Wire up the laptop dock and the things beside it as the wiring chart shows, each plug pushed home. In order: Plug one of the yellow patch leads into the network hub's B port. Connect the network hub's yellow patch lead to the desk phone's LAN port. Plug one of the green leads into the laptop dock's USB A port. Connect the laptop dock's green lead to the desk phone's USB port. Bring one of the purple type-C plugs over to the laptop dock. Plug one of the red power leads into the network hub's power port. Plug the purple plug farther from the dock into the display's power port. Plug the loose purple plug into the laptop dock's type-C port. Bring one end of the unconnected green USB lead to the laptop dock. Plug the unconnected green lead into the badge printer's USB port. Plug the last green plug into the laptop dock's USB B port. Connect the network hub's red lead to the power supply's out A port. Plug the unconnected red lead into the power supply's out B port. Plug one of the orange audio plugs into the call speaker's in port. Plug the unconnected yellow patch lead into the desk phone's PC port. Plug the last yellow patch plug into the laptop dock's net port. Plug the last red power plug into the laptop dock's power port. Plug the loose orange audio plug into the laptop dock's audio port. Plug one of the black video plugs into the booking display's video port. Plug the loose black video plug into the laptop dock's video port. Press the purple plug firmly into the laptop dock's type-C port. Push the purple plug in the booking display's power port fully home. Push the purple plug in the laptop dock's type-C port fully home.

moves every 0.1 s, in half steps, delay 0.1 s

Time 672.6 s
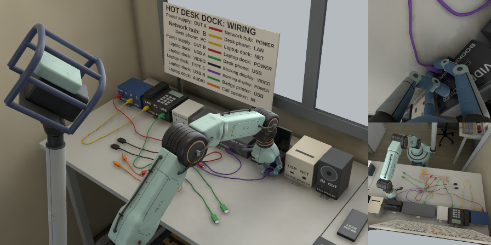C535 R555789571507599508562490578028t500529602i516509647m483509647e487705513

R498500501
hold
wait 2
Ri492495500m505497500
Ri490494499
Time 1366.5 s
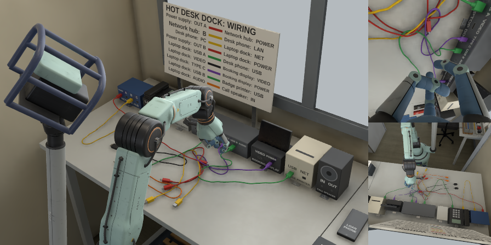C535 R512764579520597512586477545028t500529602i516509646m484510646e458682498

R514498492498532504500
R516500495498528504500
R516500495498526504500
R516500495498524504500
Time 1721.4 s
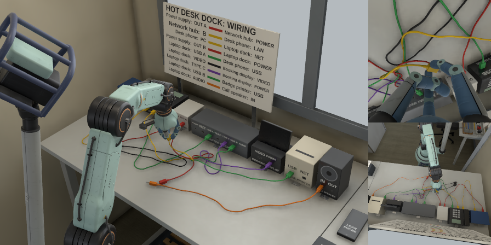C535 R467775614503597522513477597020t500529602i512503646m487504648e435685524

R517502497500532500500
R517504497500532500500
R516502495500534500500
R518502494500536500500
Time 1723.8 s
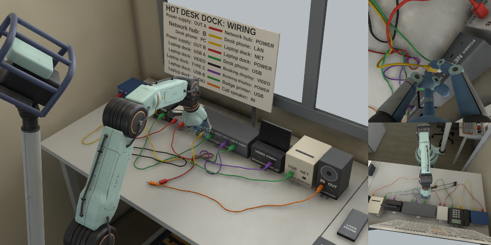C535 R497774615515597517565478573020t500528602i512503646m487504648e444692532

hold
hold
hold
R491506505502504499500
R484510509502506496500
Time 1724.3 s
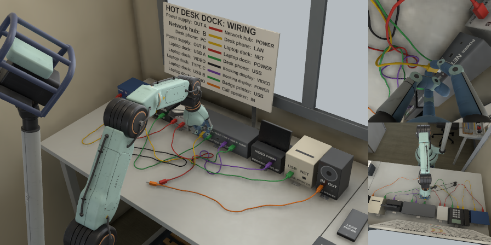C535 R498774615514597517563478574020t500529602i512503646m487504648e444692532

R481514511504508495500
R479518512506510494500
R479518515506510494500
R484518516504508495500
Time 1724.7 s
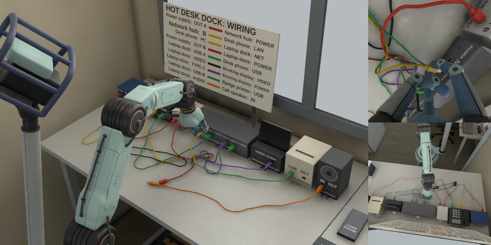C535 R494777617519596519567473569020t500528602i512503646m487504648e442692532

R489518518502506496500
R495518519
R499516519502500499500
R502512515
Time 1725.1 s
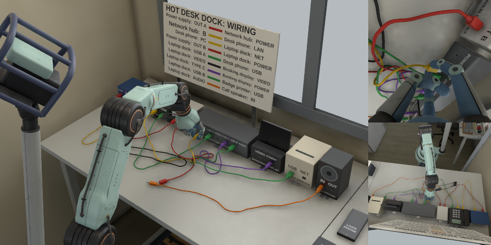C535 R492781621522595520569470566020t500529602i512503646m487504648e442693535

R502506508
hold
hold
hold
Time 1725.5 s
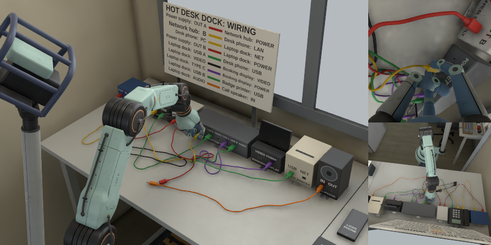C535 R492782623523595520569470566020t500528602i512503646m487504648e442694536

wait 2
R501500502
R502498503499502498500
R502498503
R502498503497500499500
R502498503
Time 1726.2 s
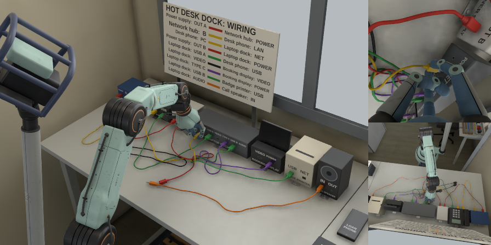C535 R493782623524595520569469565020t500529602i512503646m487504648e442695537

hold
R501500502499502498500
hold
R498500501500500500500
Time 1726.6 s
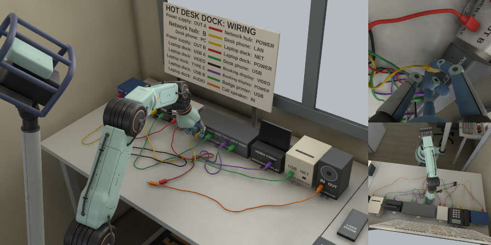C535 R493782624524595518569470566020t500528602i512503646m487504648e443696538

hold
R500500500
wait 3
R503502501
R504502502
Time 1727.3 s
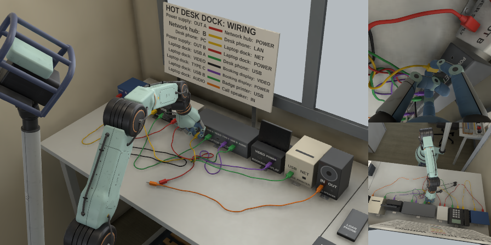C535 R493782624524595518569470566020t500529602i512503646m487504648e443696538

R504500502
R502500503
R502500503
hold
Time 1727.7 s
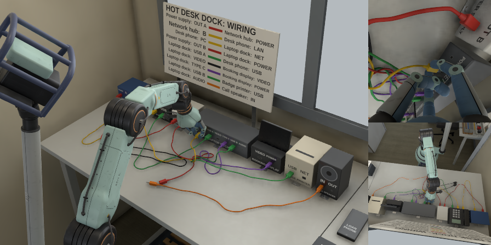C535 R494782625524595518569470566020t500528602i512503646m487504648e443696539

R504498502
hold
R502500503
hold
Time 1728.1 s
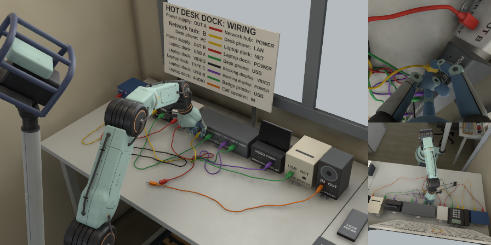C535 R494782625524595518569470566020t500529602i512503646m487504648e443697539

hold
hold
hold
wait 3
R500500500502498499500
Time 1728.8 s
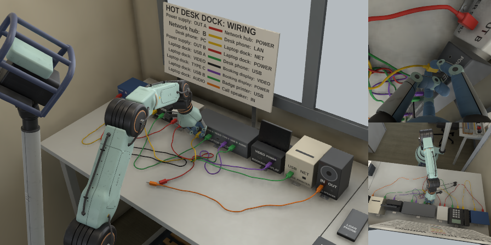C535 R494782625524595518569470566020t500529602i512503646m487504648e443697539

R500500500505498497500
R499500498507498496500
R499500498504498495500
R500500500504496495500
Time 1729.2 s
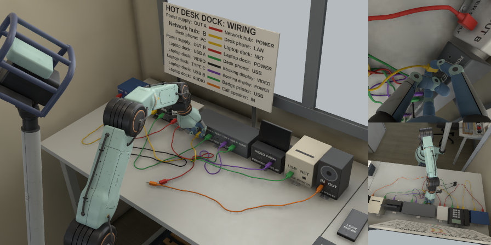C535 R494782625526594522568466566020t500529602i512503646m487504648e443695538

R500500500507496496500
R500500500507498496500
R499500498504498495500
hold
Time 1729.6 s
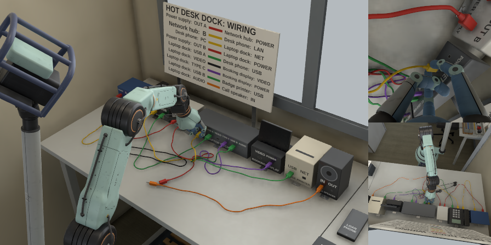C535 R494782625529592526565461565020t500528602i512503646m487504648e442694536

hold
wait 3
R501500502
R502500503500502500500
R501500506502504499500
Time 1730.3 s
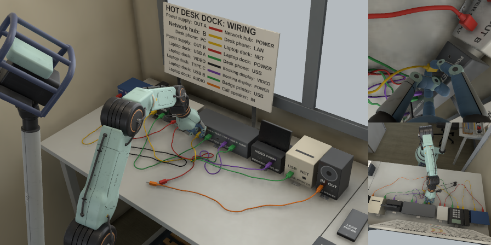C535 R494782625529592526564461566020t500529602i512503646m487504648e442693535

R501500506
R505500504500496500500
R508500502500488500500
R508500502500486500500
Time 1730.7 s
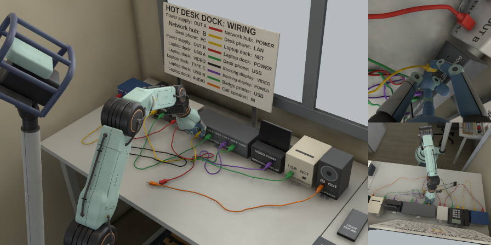C535 R495782626530592527564460565020t500528602i512502646m487502647e442694536

R508500502500488500500
R505500504500498500500
R501500506502508499500
R498502508502512499500
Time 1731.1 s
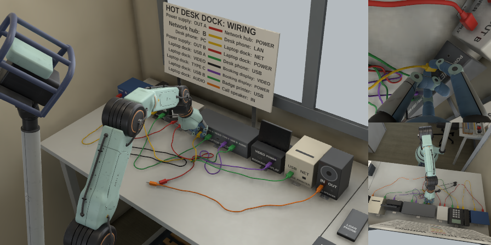C535 R496782626528592528560461570020t500529602i512500645m487501647e442694536

R497500506500514500500
R497500506500516500500
R497500506500514500500
R497500506500514500500
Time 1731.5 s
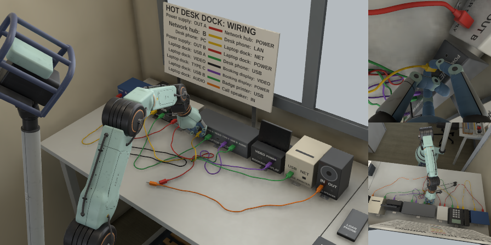C535 R495782627530592525567460563020t500529602i512500645m487501647e442695537

R497500506503512501500i496510502m505508499
R499500503502502499500i495515502m508513498
R503500501500492500500i493519502m511516497
R506502499500486500500i491515499m515513495
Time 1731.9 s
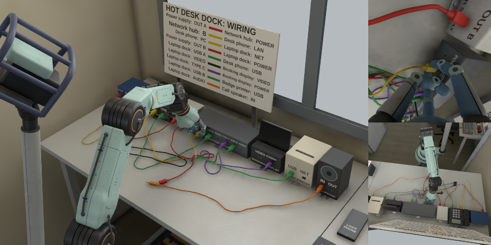C535 R495782627532592524571460558023t500529602i512507648m486506648e442695538

R506500499500486500500i488506496m518506494
R506500499500486500500i486498493m519499493
R507500500500486500500
R507500500500486500500
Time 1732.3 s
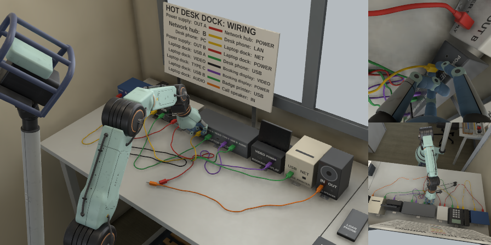C535 R495782627529592526565461565028t500529602i514515650m489513648e442694536

R506500499502486499500
R503500501502498499500
R499500505500510500500
R497500506500516500500
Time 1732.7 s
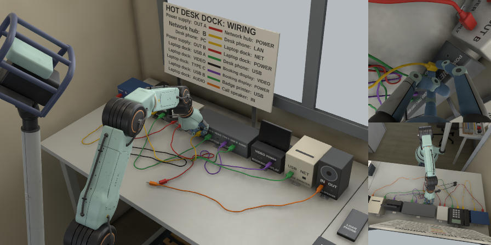C535 R496782626528592529560460569026t500529602i516514650m491510647e443694536

R497500506500518500500m499494499
R497500506500514500500m499490498
R498500504500508500500m500487497
R500500500500502500500m506488495
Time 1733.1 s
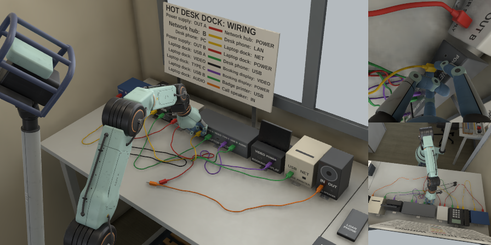C535 R495782627531592526568460562025t500528602i512512648m486507648e442695537

R503500498500496500500m512492494
R503500498500494500500m517499493
R502500496500496500500
hold
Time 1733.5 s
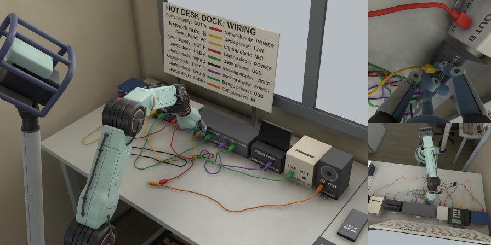C535 R495782628530592526566460563023t500529602i512511648m486499647e442695537

Rm506511500
Rm508516500
Rm509518499
Rm513516496
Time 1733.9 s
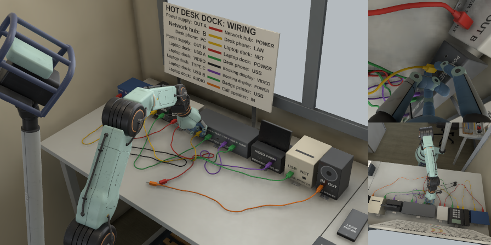C535 R495782627530592527566460564025t500529602i513513648m486506648e442695537

R503498501m516508494
Rm518498492
hold
R500498500
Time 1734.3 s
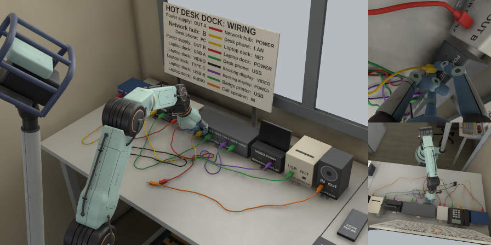C535 R495782627530592526566460564028t500529602i513513648m487515648e442695537

hold
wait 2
Ri503502500m501500500
Ri504503500m501500500
Ri505503500m501500500
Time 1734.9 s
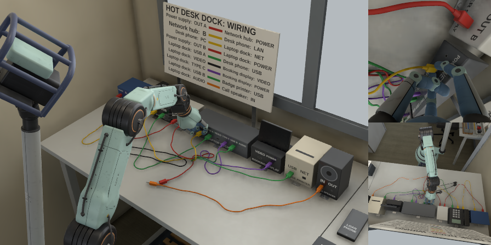C535 R495782627530592526566460564028t500528602i514513648m487515649e442694537

Ri503504500
Rm503501498
Ri500504501m504501497
Ri498504502m505501497
Ri496504502m505500498
Ri495503502m506499499
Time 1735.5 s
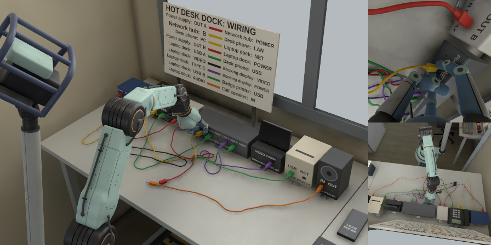C535 R495782627530592527566460564031t500528602i517514649m487516648e442694537

Ri494502500m506498500
Ri494501498
R501502502498500501500i495501495m507497499
Ri498502496
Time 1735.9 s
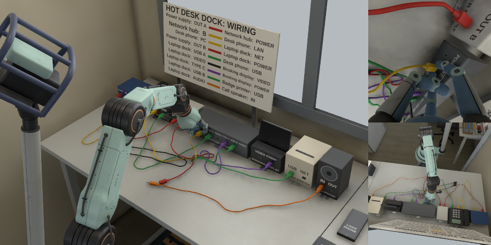C535 R495782627530592527566460564029t500529602i514514651m487515649e442694536

Ri499502496m507498497
Ri499502496m507499496
R497502499i498502498m507500495
R489502490496494505500i498502501m506501495
